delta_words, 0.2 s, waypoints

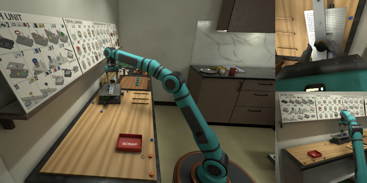R -202 406 1100, 4 99 -14, -97 0 -24, 64. Camera 579, 1 42 91, 100 -2 0

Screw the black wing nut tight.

R right 0 ccw 16
